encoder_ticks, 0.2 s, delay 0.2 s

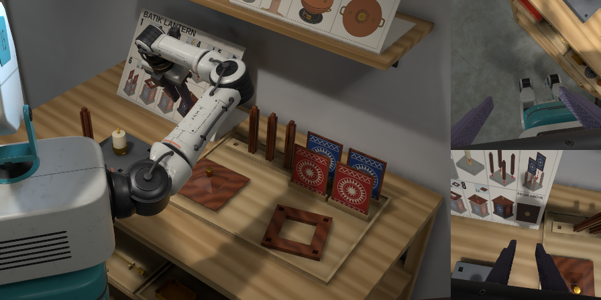R joints 117 49 -118 84 -97 81 -96, 587 -414 1006, 27 -33 -90, -78 -63 -1, 38. L joints 150 32 -100 106 -35 99 -107, 284 112 1211, 0 0 -100, 0 -100 0, 128. Torso joints 346. Base. Camera -885 -145 1991, 76 -21 -61, -25 -97 1
3376,2606,706,3007,940,2973,960,38,3757,2415,909,3249,1648,3175,833,128,346,0,0,2048

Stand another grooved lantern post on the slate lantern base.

3409,2797,683,3118,877,2968,892,38,3757,2415,910,3249,1648,3175,833,128,346,0,0,2048
